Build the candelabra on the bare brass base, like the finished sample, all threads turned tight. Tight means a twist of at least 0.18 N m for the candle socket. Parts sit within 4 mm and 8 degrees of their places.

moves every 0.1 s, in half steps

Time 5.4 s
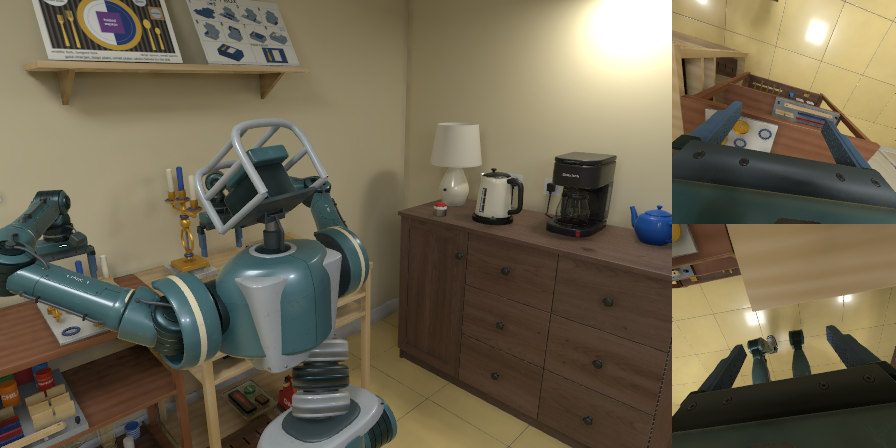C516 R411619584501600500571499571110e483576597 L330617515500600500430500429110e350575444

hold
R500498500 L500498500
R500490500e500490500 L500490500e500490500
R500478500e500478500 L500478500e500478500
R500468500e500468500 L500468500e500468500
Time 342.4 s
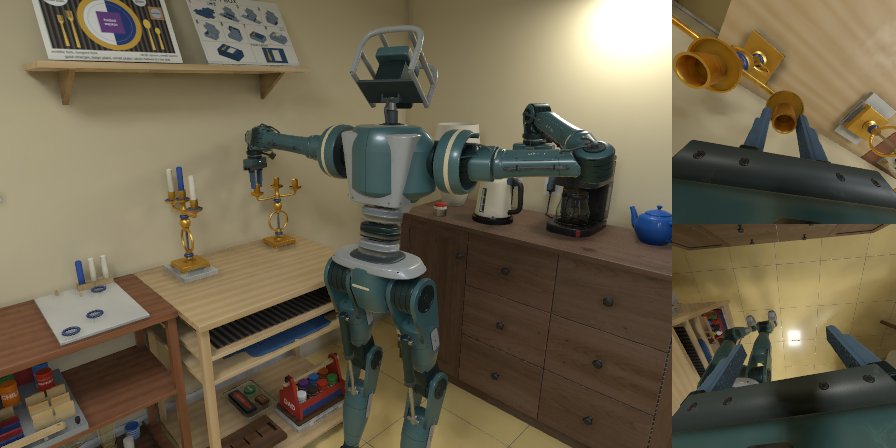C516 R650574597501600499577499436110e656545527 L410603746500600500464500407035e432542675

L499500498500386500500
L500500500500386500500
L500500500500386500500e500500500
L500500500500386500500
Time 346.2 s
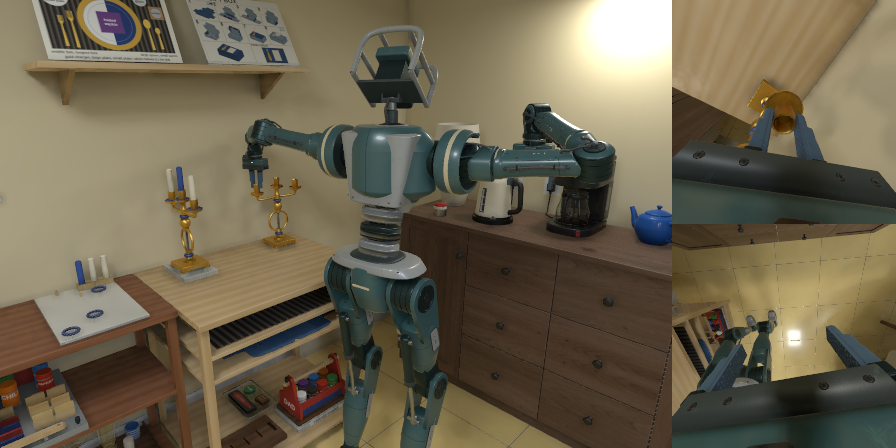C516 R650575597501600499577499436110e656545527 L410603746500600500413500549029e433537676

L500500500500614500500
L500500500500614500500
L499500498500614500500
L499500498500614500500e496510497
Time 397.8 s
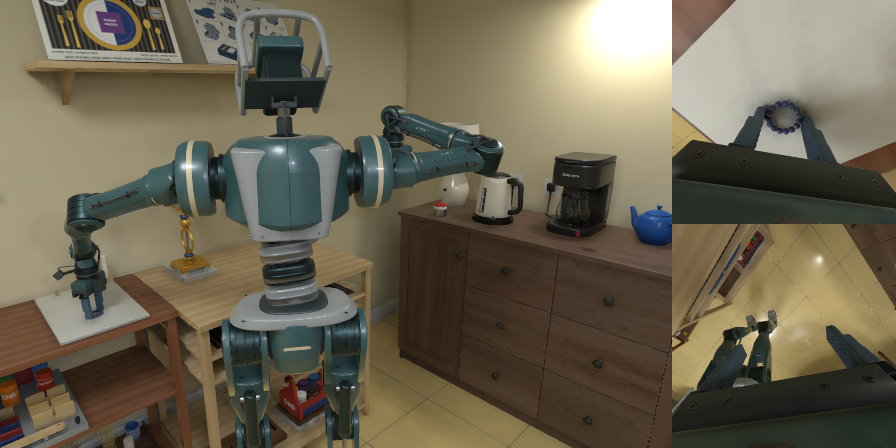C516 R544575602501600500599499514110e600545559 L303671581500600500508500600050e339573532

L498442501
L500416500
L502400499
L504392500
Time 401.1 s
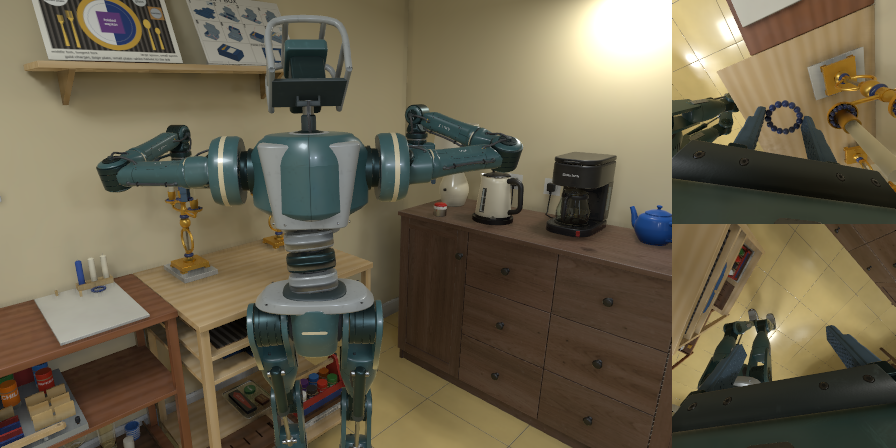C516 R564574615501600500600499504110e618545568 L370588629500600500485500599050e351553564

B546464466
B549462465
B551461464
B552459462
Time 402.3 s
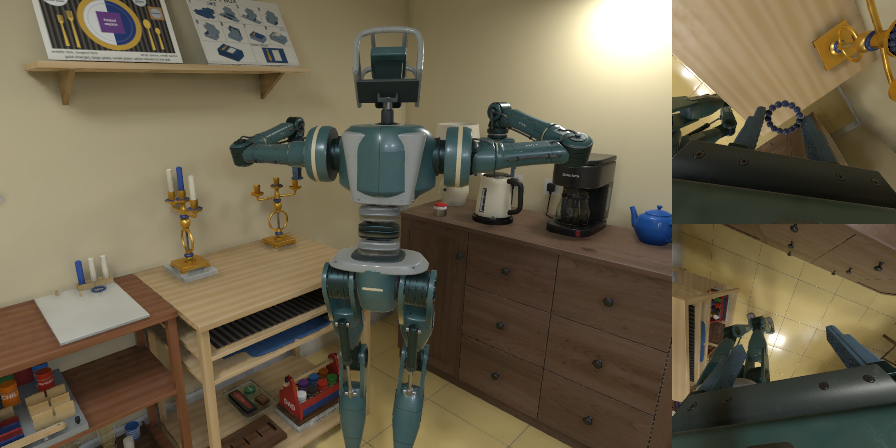C516 R641575645501600499596499472110e674545583 L461588721500600499517501599050e419553662

B535474475
B530477479
B525481482
B519485486
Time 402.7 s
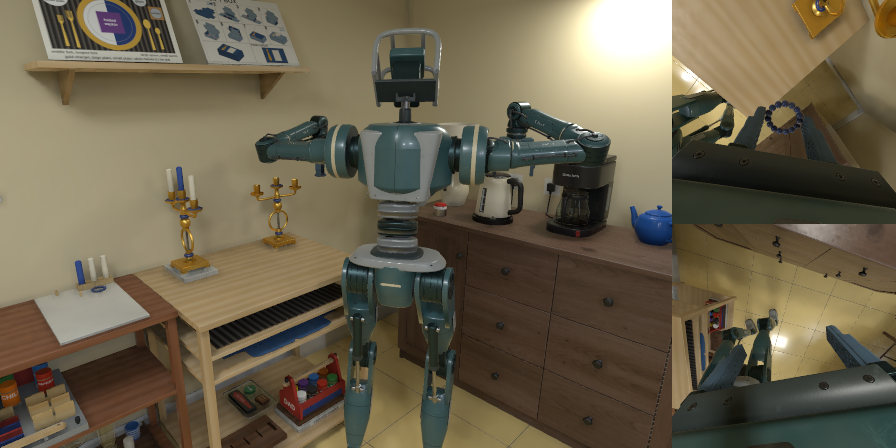C516 R657575648501600499594499466110e686545584 L483588736500600499524501597050e437553680

B514490490
B508494494
hold
hold
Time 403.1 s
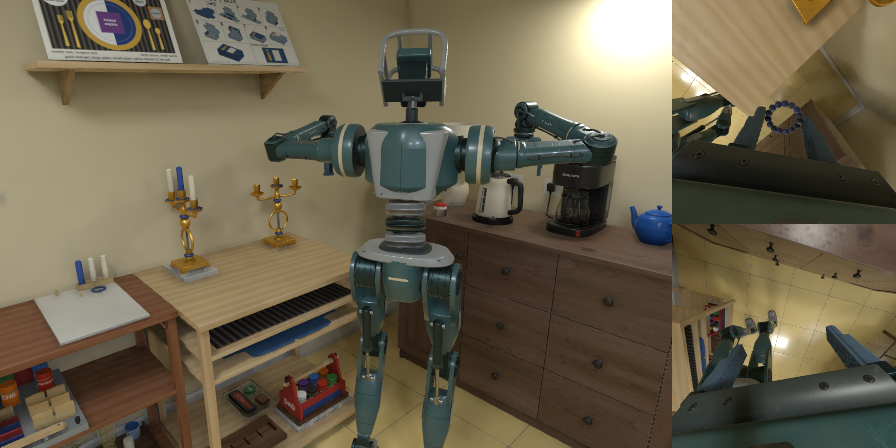C516 R663575649501600499593499464110e690545584 L490588740500600499526501597050e443553685

hold
hold
hold
L487500514
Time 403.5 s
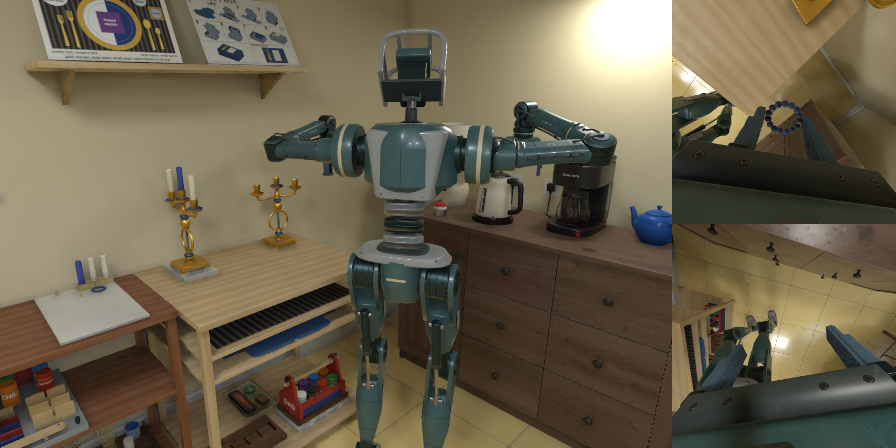C516 R662575649501600499593499464110e690545584 L490588740500600500526500597050e443553685

L469500532
L451500553
L436500567
L426500575500500500500
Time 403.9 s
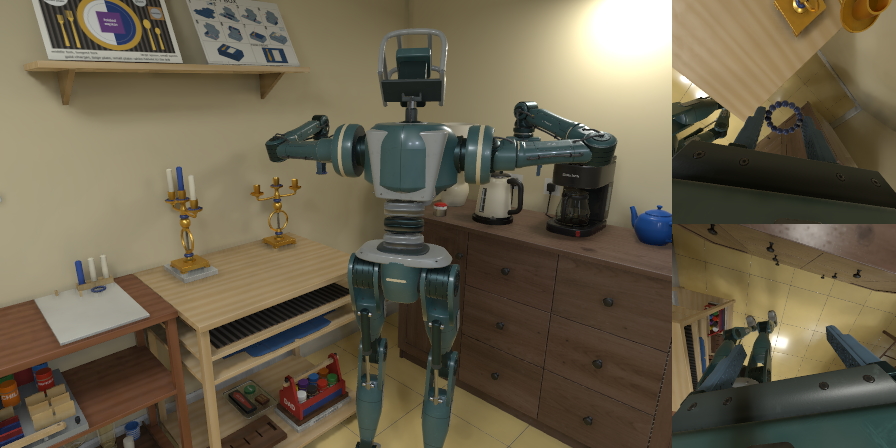C516 R662575649501600499593499464110e690545584 L480588750500600499526501597050e445554687

L422500579
L421500582
L423500581502500499500
L427504576
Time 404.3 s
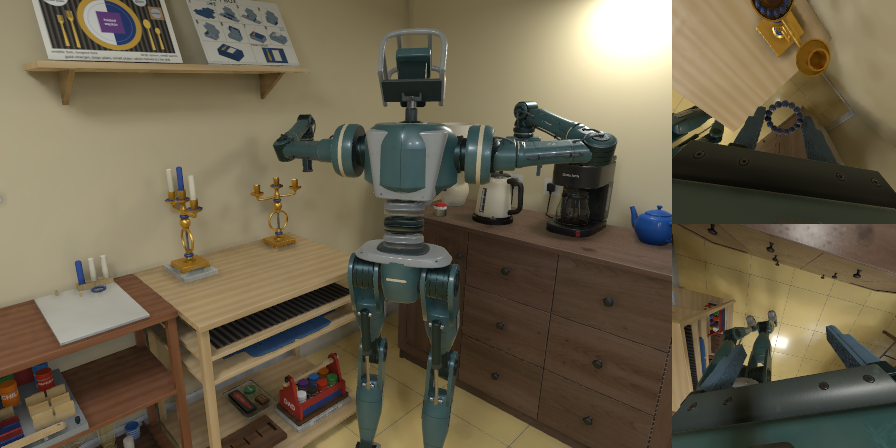C516 R662574649501600499593499464110e690545584 L466589764501600498526501597050e452554696

L431510567
L443528546
L455542526
L468544512
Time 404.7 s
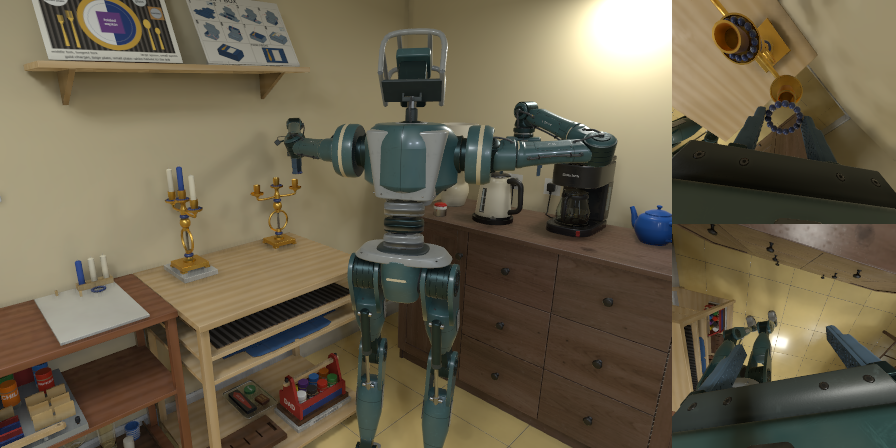C516 R662575649501600499593499464110e690545584 L452594776502600499526501597050e461553704

L483536507
L496522502
L500508500
hold
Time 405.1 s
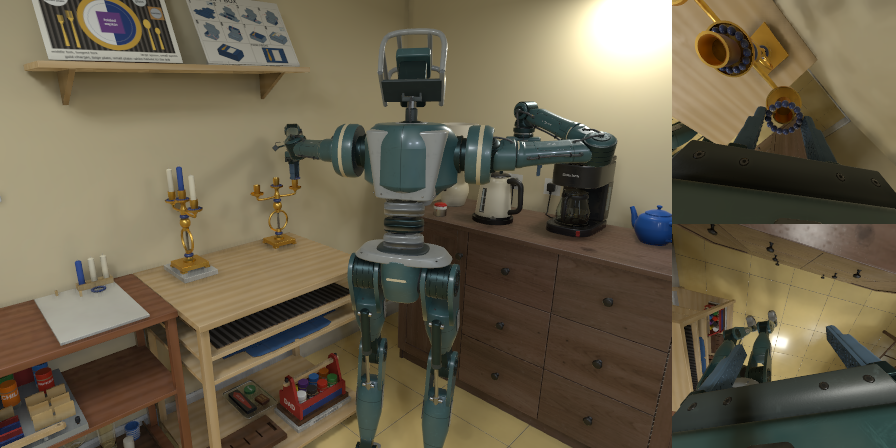C516 R662575649501600499593499464110e690545584 L450599777501600499526500597050e462554704

hold
L500500500
L498504501499500503500
L497514499
L499526498
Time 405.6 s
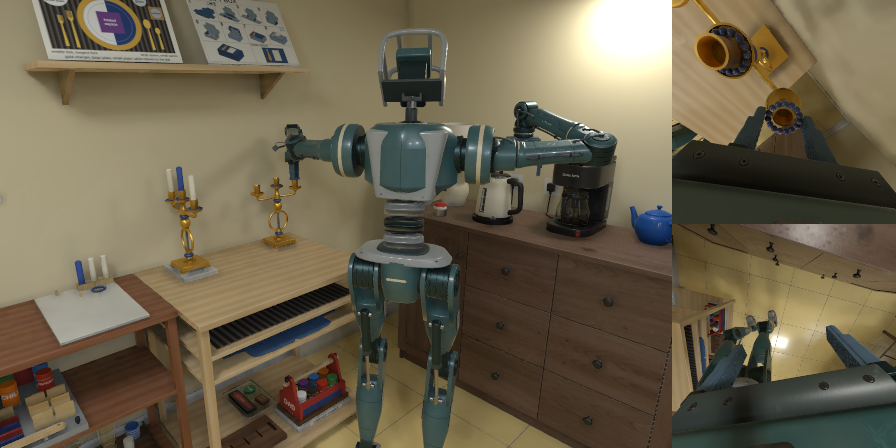C516 R662575649501600499593499464110e690545584 L449600777500600499526501597050e462555704

L500536500
L500538500
L500530500
L500522500
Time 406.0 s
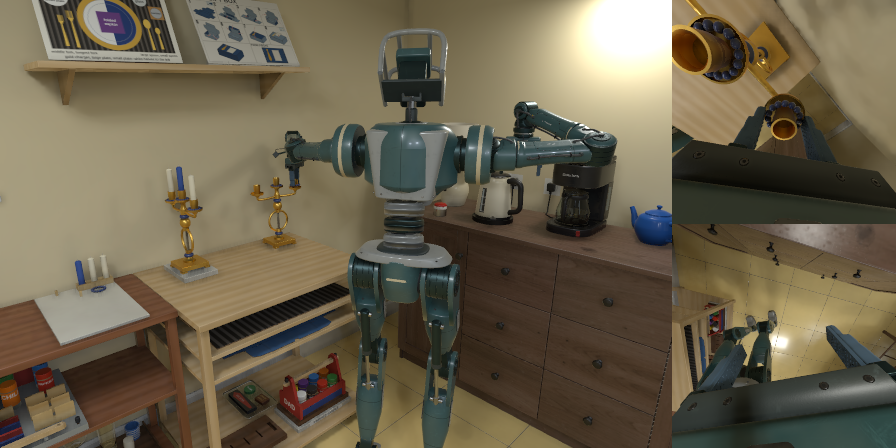C516 R662575649501600499593499464110e690545584 L449608777500600499526501597050e461558703

L500512500
hold
hold
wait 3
L499502498
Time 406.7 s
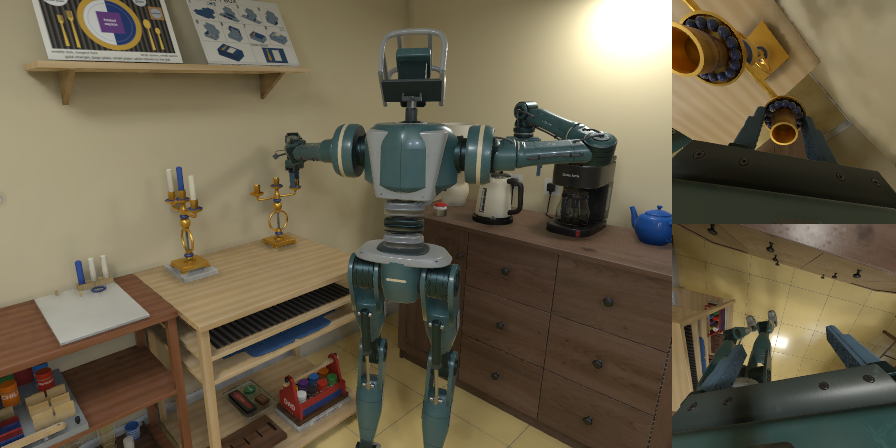C516 R662575649501600499593499464110e690545584 L449609777500600499526501597050e461558703

hold
hold
L500502500500500500513
hold
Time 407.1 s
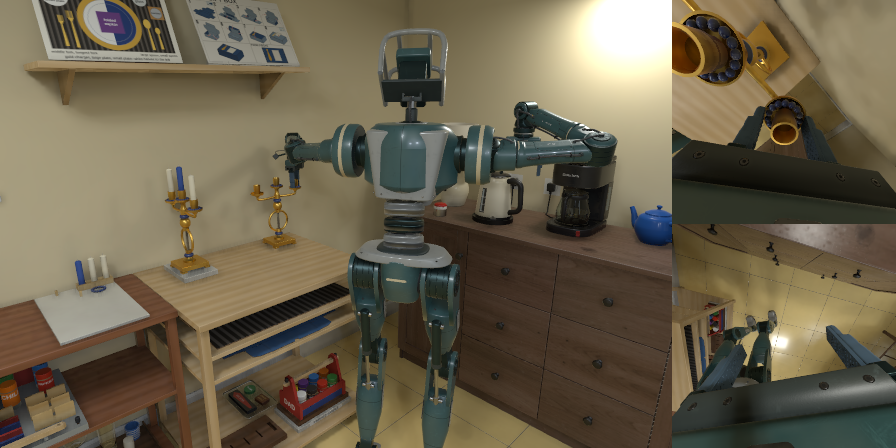C516 R662575649501600499593499464110e690545584 L449609777500600499526500597051e461558703

hold
hold
L500498500
L499480498
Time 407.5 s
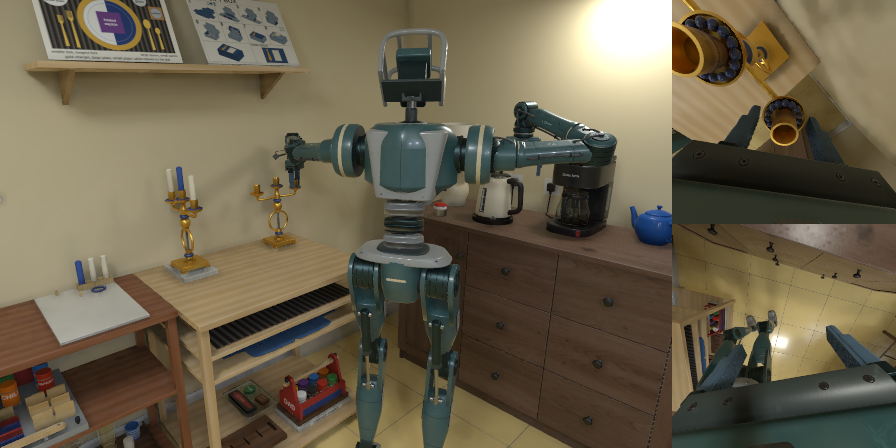C516 R662575649501600499593499464110e690545584 L449609776500600499526501597063e461559703

L499462498
L500442500
L502430499
L511428487
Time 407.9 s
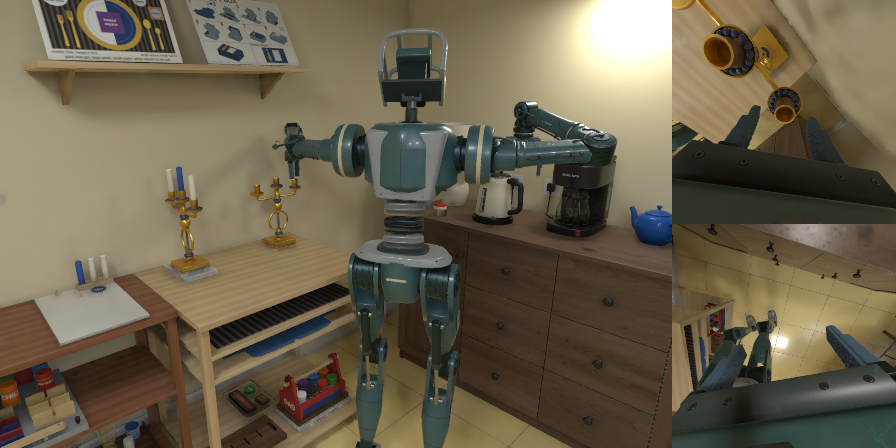C516 R662575649501600499593499464110e690545584 L449598776500600500526500597063e461554703

L523436475
L539458457
L554478440
L564494428
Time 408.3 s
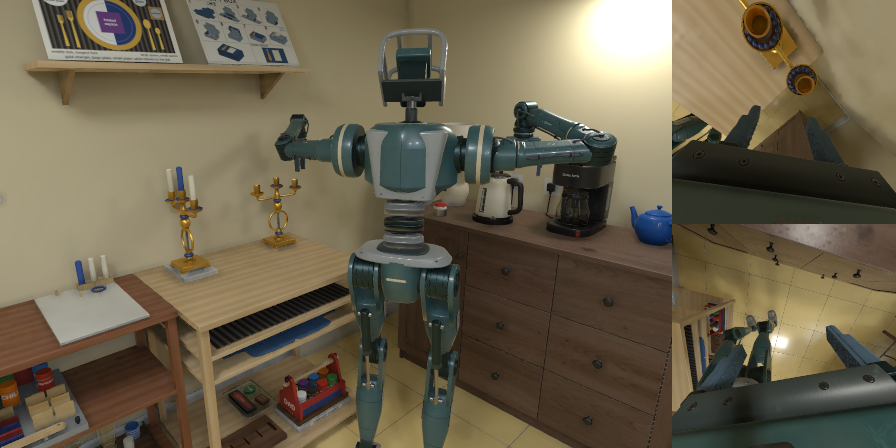C516 R662575649501600499593499464110e690545584 L459588766500600500526500597063e452554696

L567500425
L564502428
L559502435
L545502452
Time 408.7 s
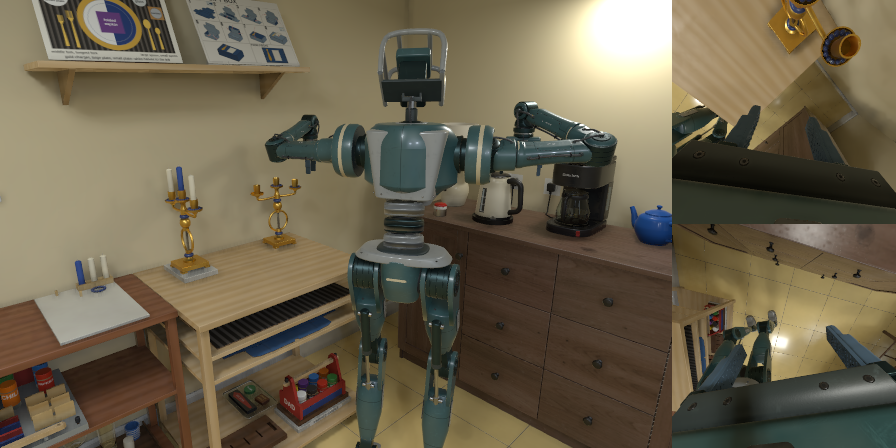C516 R662575649501600499593499464110e690545584 L471588752499600500526500597063e444554686

L531500468
L517500484
L506502495
hold
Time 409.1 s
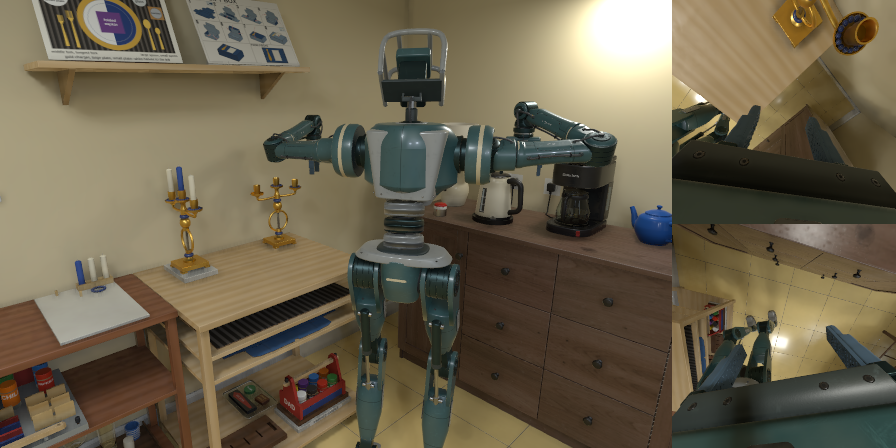C516 R662575649501600499593499464110e690545584 L474588749500600500526500597063e443553684

hold
B499500500
B497501499
B492503498
B487505497
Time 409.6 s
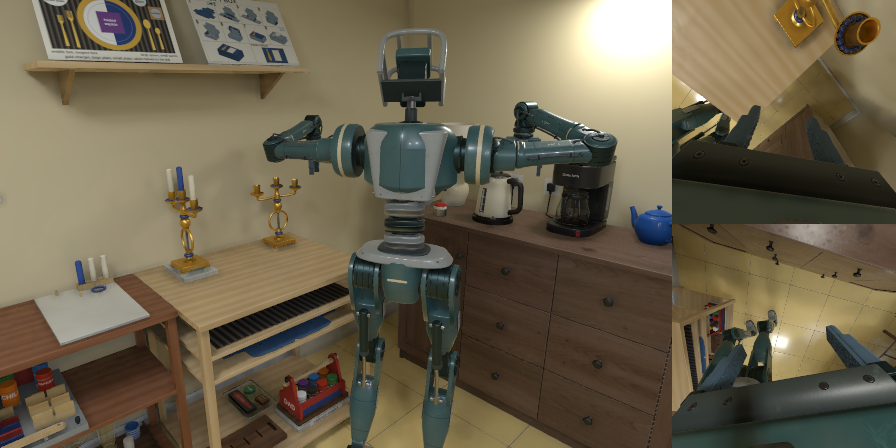C516 R662575648501600499593499464110e689545583 L474588748500600499526501597063e442553683

B481507496
B475509494
B469512493
B465514492
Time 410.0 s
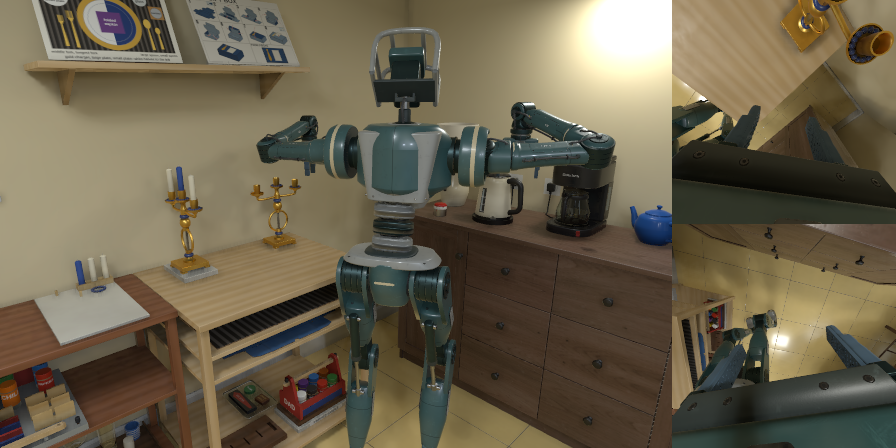C516 R656575640501600499593499462110e681545573 L470589743500600499527501596063e436553677

B460515491
B455516489
B451518488
B447520488
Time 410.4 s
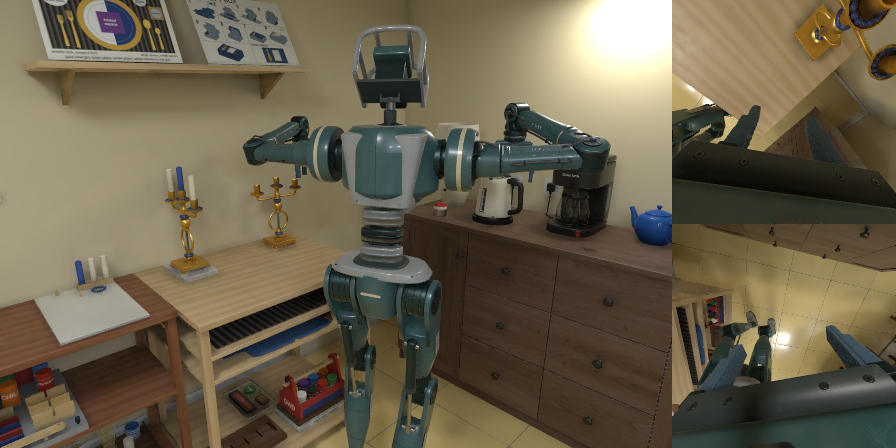C516 R643575620501600499591499459110e667545554 L460588729500600499530501595063e425553666

B444522487
B441523486
B438524485
B435524485
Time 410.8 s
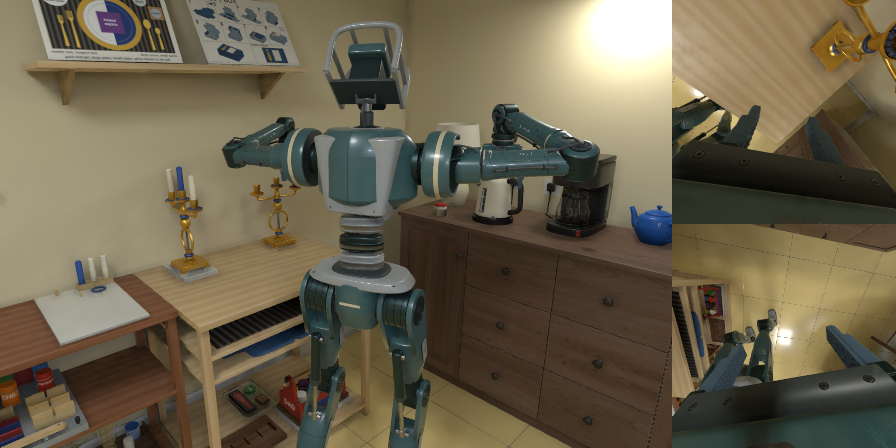C516 R625575597501600499590499456110e647545530 L447588713500600499534501594063e409553651

B433525484
B431526484
B430527484
B430527484
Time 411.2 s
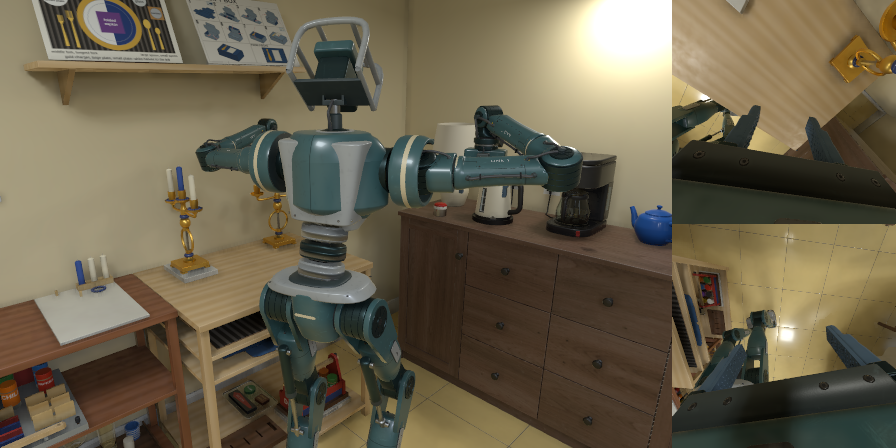C516 R603575570501600499587499451110e622545502 L431588695500600499539501592063e391553635

B430527483
B430527483
B430527484
B432526484
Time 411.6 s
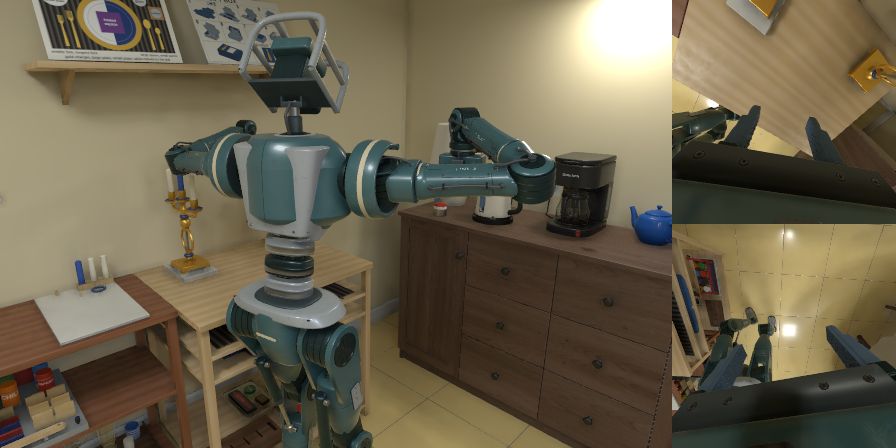C516 R580575544501600499585499447110e595545475 L414588677500600499543501590063e370553619

B434525484
B436525485
B438524486
B440523486
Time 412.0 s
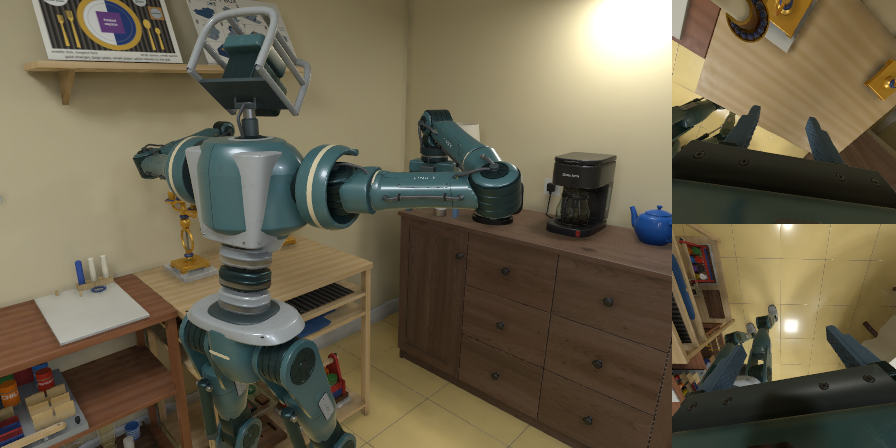C516 R557575521501600499582499443110e569545452 L397588662500600499547501588063e351553606

B444521486
B448519487
B452518489
B456517490
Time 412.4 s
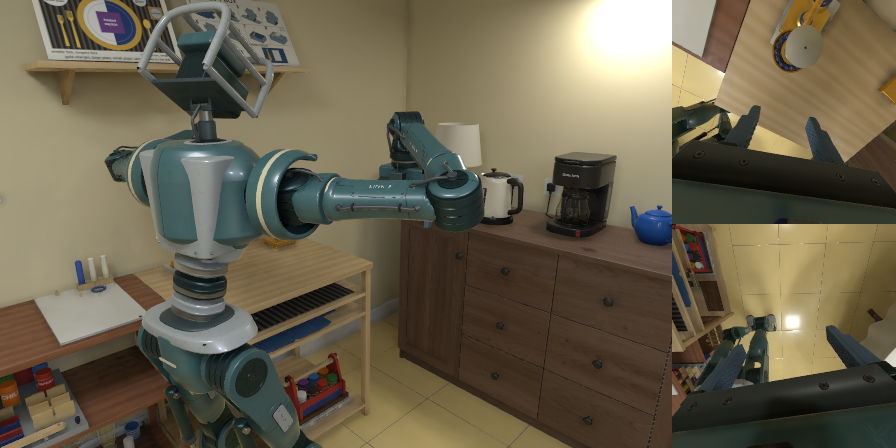C516 R540574505501600499580499441110e547545433 L385588651500600499550501586063e335553596

B461515491
B466513492
B471510493
B476508494
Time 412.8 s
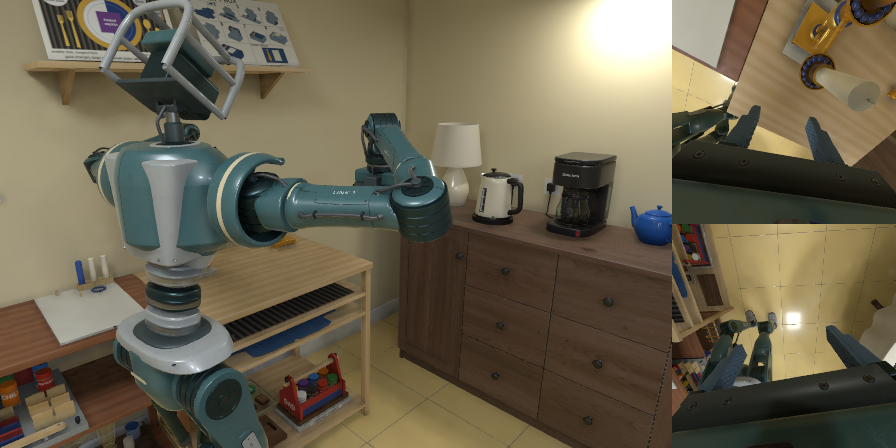C516 R525574493501600499579499439110e532545422 L374588642500600499552500585063e324553589

B482507496
B487505497
B493503499
hold
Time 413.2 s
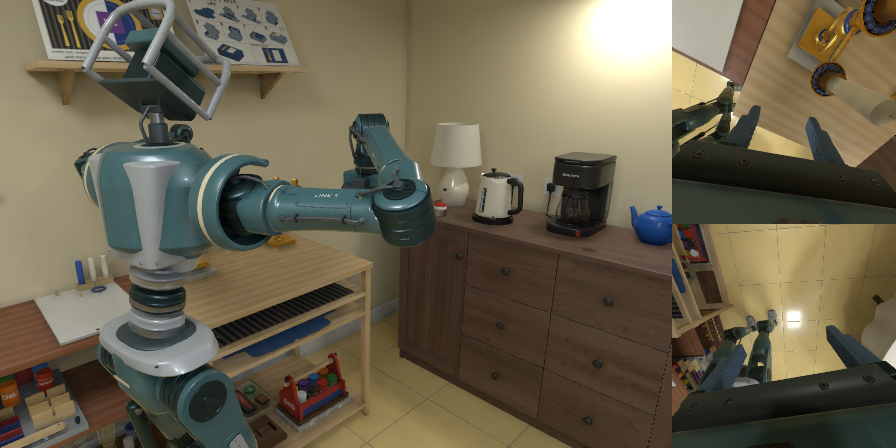C516 R519574487501600499578499438110e526545417 L369588639500600499553500585063e320553586

hold
hold
hold
hold
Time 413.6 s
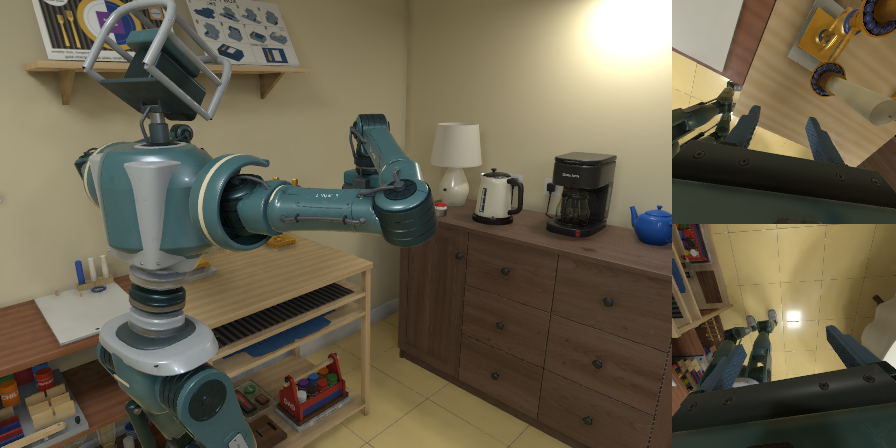C516 R519575487501600499578499438110e526545417 L369588639500600499553501585063e320553587

L483510498500500500503
L464522496
L441536495
L424546492500502500500
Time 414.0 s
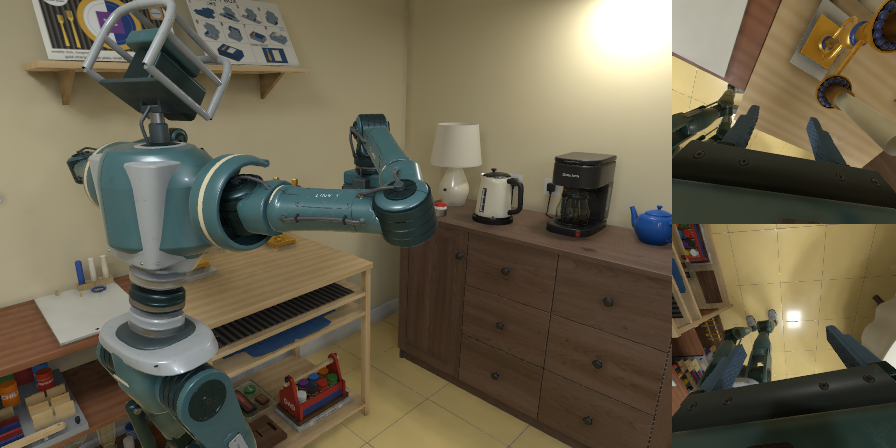C516 R519575487501600499578499438110e526545417 L362593638500600499553501585066e315552582

L412552492
L409554491
L408554492
L407556490500502500500
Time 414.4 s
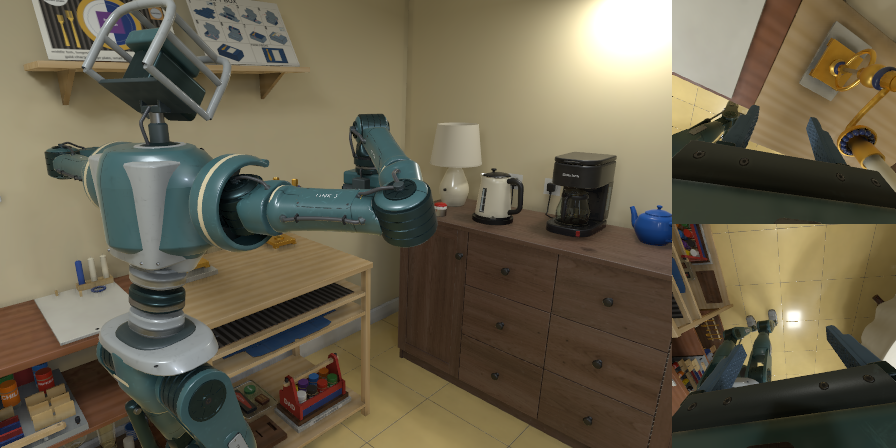C516 R519575487501600499578499438110e526545417 L343604636500600499554501584066e306546572

L407556490
L407556490
L408554492
L408554492500502500500
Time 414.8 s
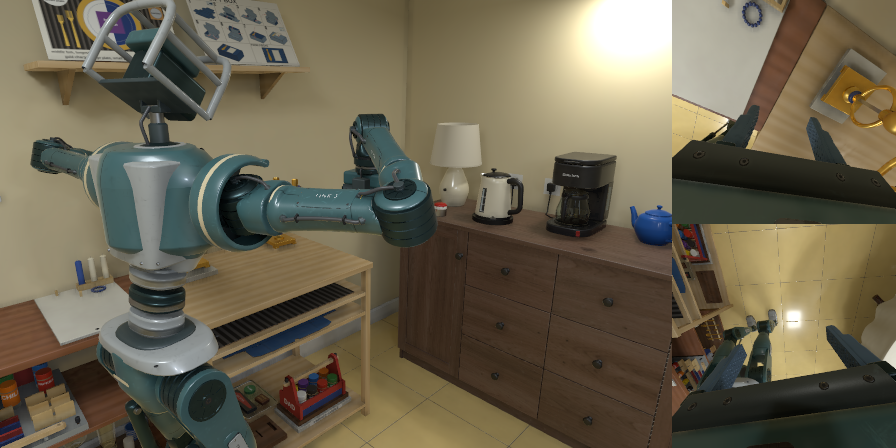C516 R519575487501600499578499438110e526545417 L324616634500600499555501584066e302541565

L409554491
L409554491e495504491
L408556492501502502500e497514499
L409556491
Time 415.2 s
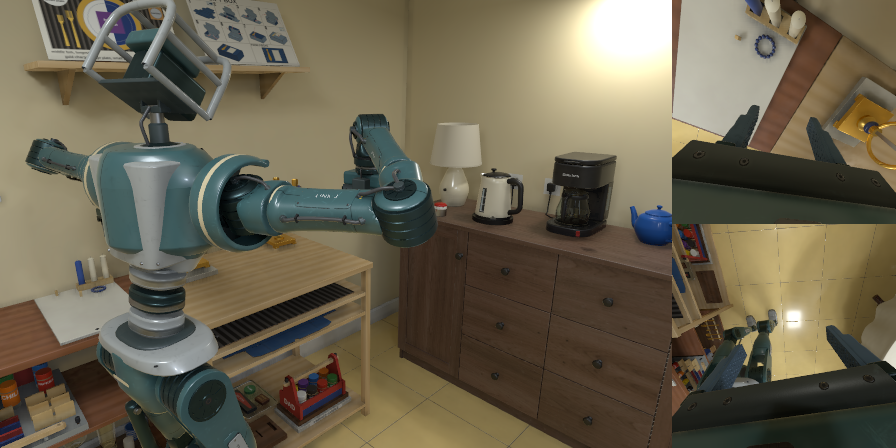C516 R519575487501600499578499438110e526545417 L304628632500600499556500583066e301542564

L412560492
L417566492
L429578494500502500500
L443586494
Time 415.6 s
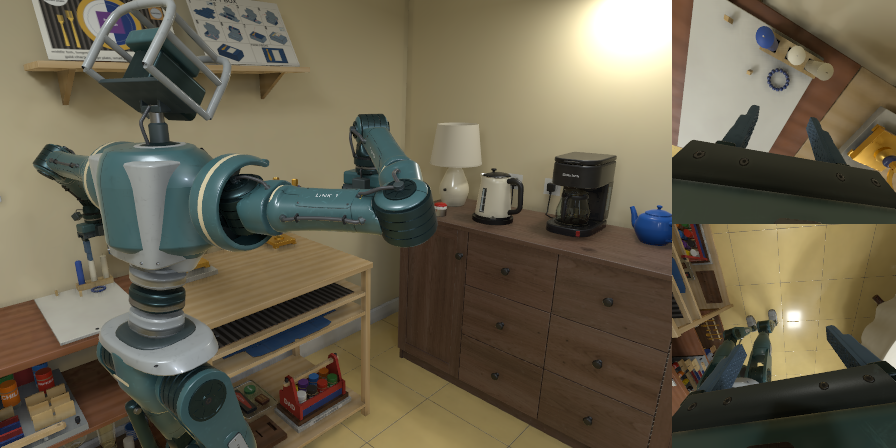C516 R519575487501600499578499438110e526545417 L286642630500600499557500582066e304547569

L462592497
L479588499
L491570500
L497548499
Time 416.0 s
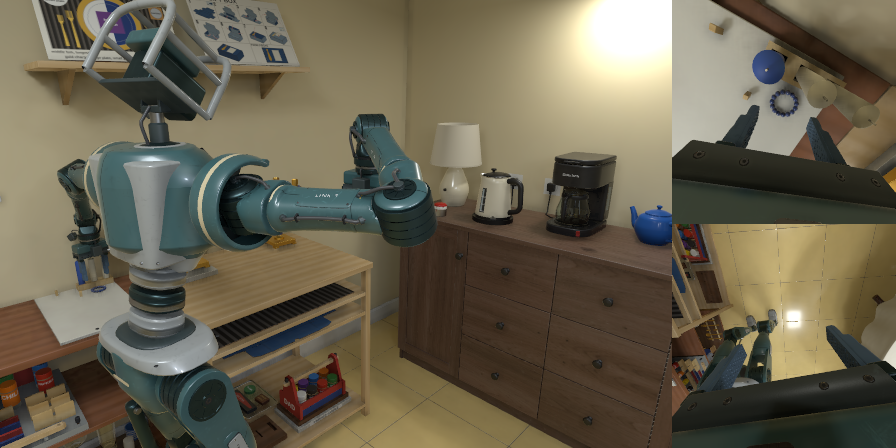C516 R519575487501600499578499438110e526545417 L281658630500600499557501582066e312559579

L500524500
hold
hold
L500500500
hold
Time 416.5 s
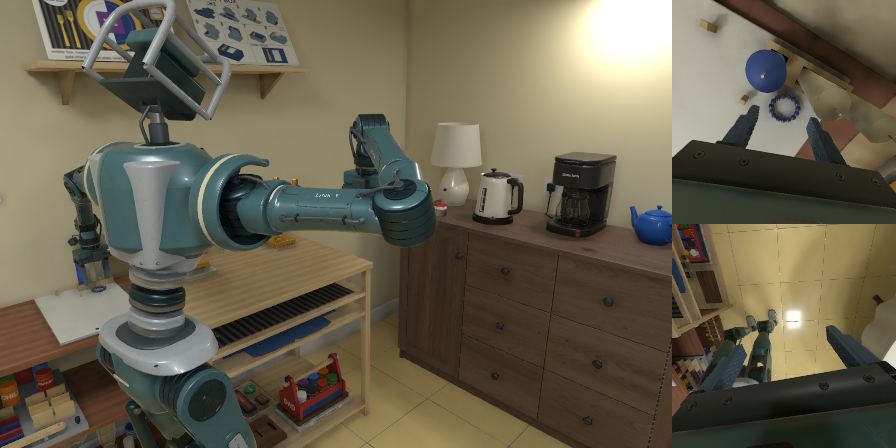C516 R519575487501600499578499438110e526545417 L281663630500600500557500582066e314562580

L500504500
L503518501
L503534501
L503540501
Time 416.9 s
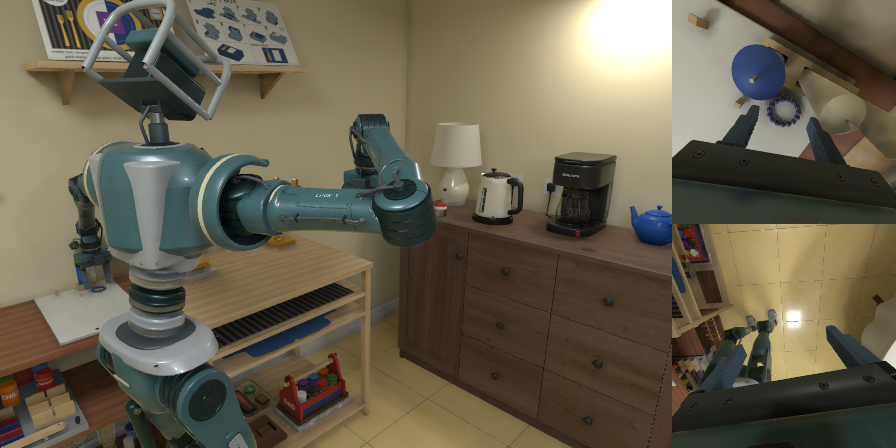C516 R519575487501600499578499438110e526545417 L281667630500600500557500582066e316567581

L500534500
L500518500503500501500
hold
hold
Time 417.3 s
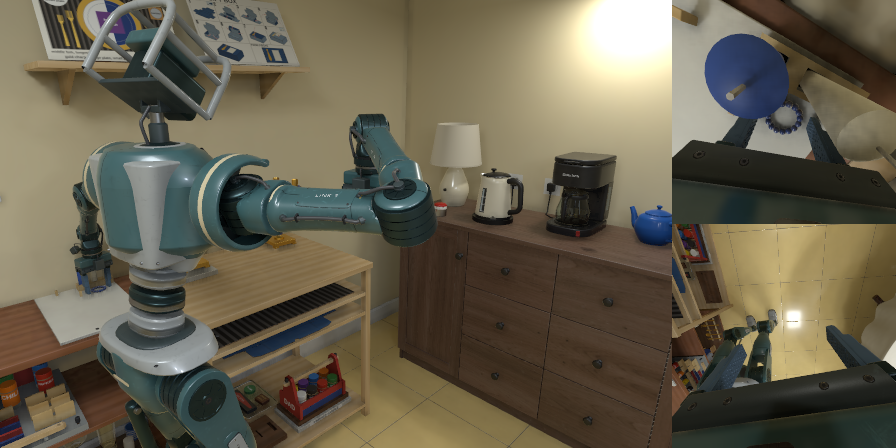C516 R519574487501600499578499438110e526544417 L281671630499600501557500582066e318572581

L500500500
L500500500500500500474
hold
hold
hold
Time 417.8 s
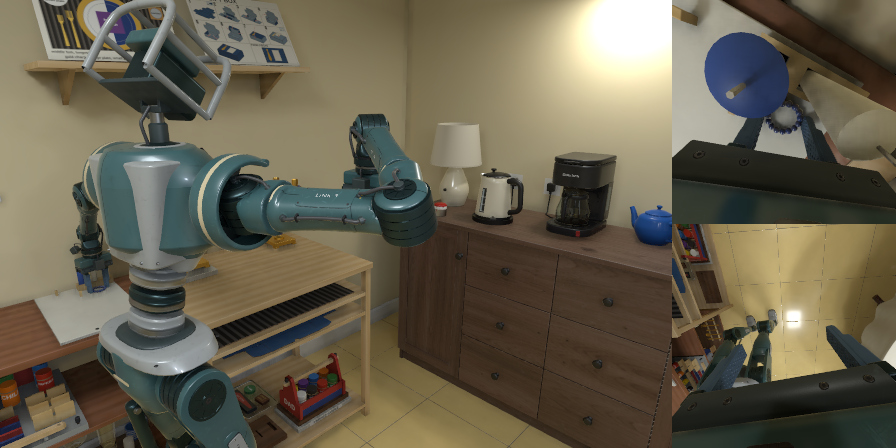C516 R519575487501600499578499438110e526545417 L281671630499600501557500582051e318571581

hold
hold
L498496501
L498480501
L500458500
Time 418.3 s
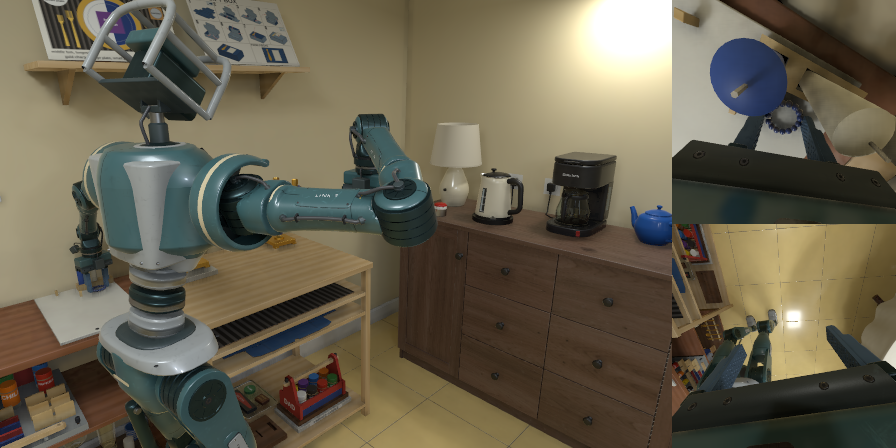C516 R519575487501600499578499438110e526545417 L281669630499600501557500582050e317569581

L502428499
L502406499
L504394498
L509392495
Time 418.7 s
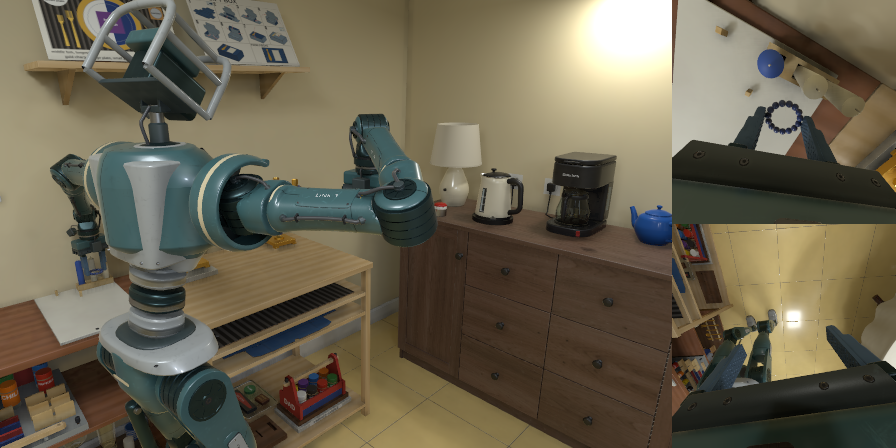C516 R519575487501600499578499438110e526545417 L281651630499600501557499582050e307552574

L521392496
L536396495e465456442
L554406492
L569416489
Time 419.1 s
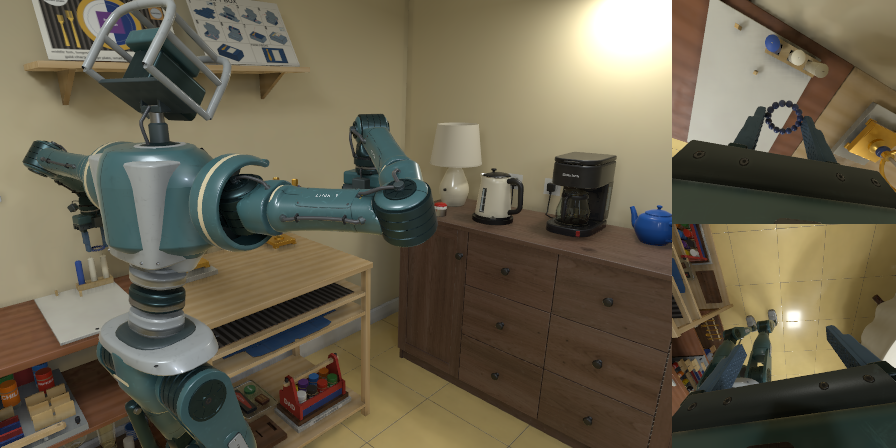C516 R519575487501600499578499438110e526545417 L289629629499600501557499582050e300541561

L580428485
L589436485
L594440485
L591440484
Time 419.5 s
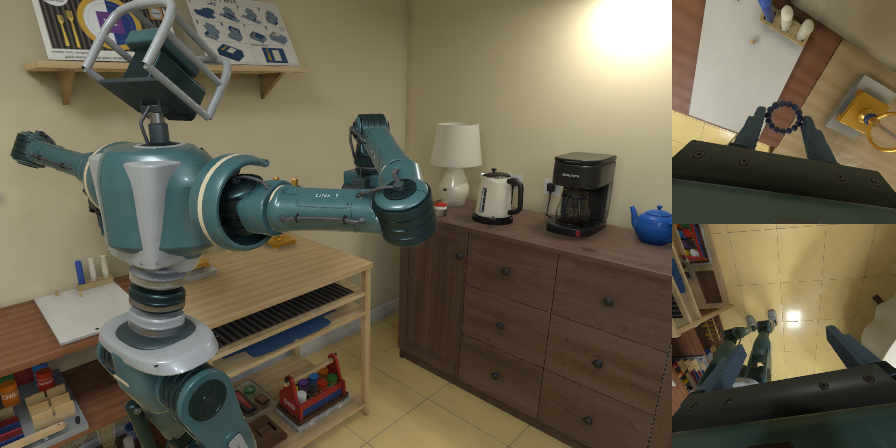C516 R519575487501600499578499438110e526544417 L307615626499600501557500582050e298535555

L591438484
L592438486e500500500
L592438486
L592440486
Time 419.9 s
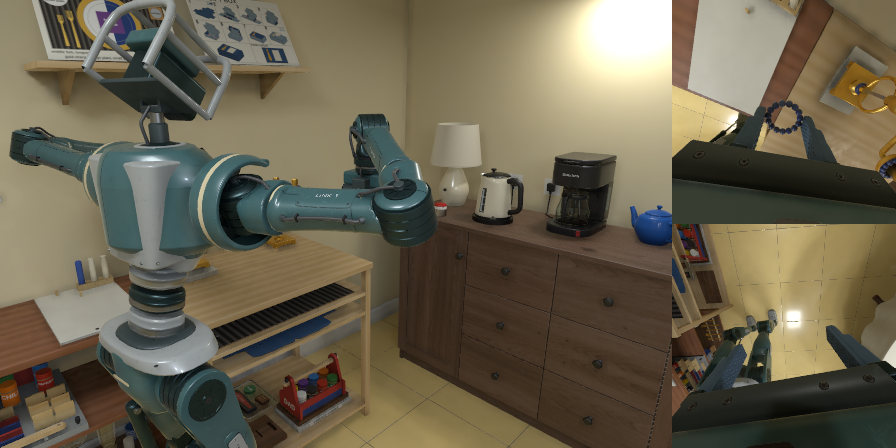C516 R519574487501600499578499438110e526544417 L326601623499600501557500582050e298533554

L589442485
L581446487
L562458490
L541472492
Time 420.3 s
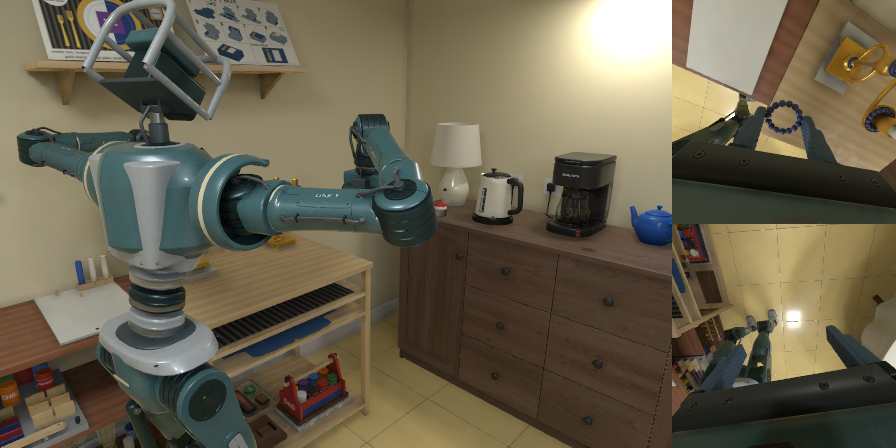C516 R519575487501600499578499438110e526544417 L343590620499600501557500582050e300535559

L521486496
hold
hold
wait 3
L501500502
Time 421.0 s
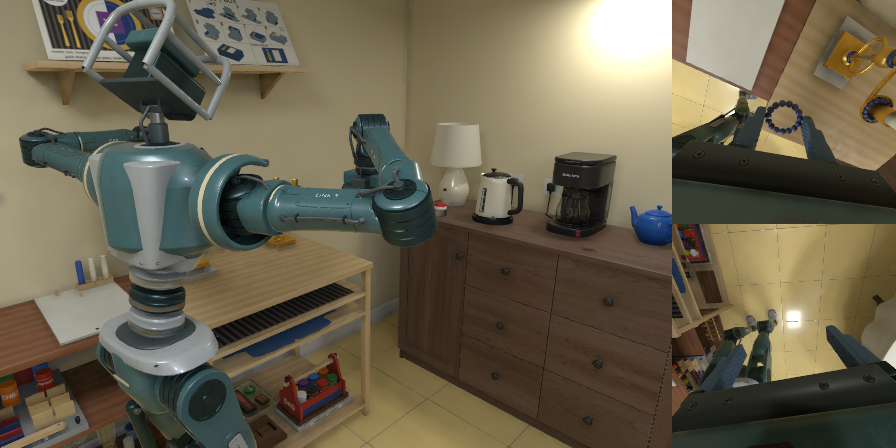C516 R519575487501600499578499438110e526545417 L346588619500600500557500582050e300536560

hold
L503502501
hold
hold
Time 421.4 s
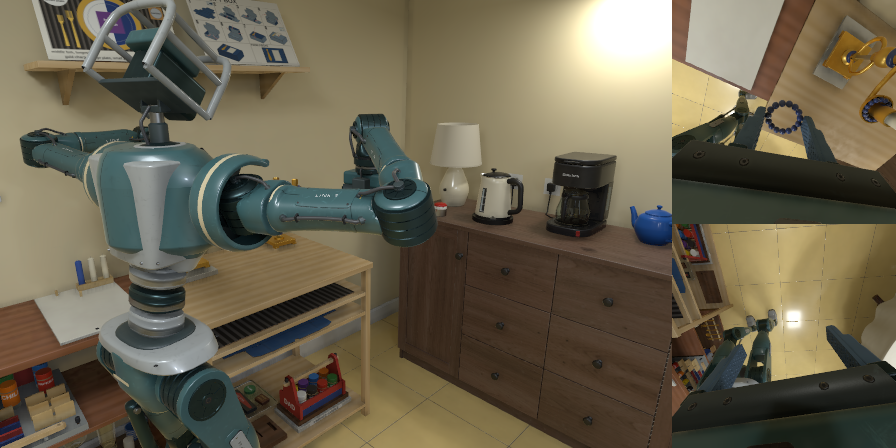C516 R519575487501600499578499438110e526545417 L346588620500600500557500582050e300536560

B501500500
B504499500
B510497501
B518495502
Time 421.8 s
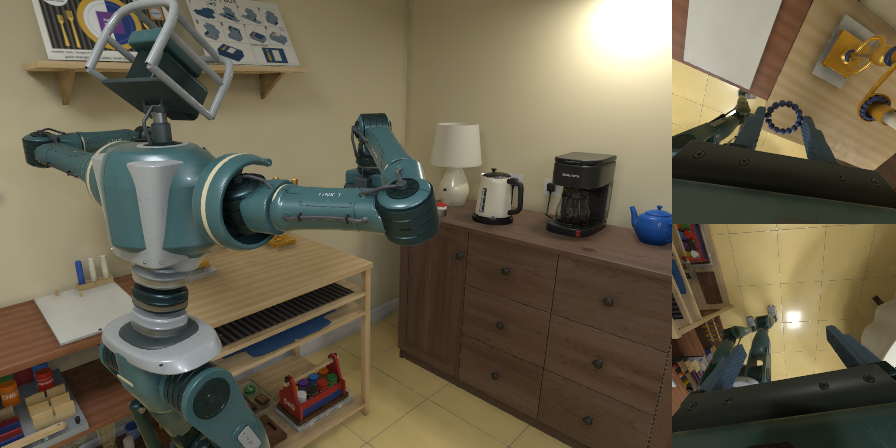C516 R521574489501600499578499438110e528545419 L348588621500600501557500582050e302536561

B525493502
B532491502
B539489503
B545487504
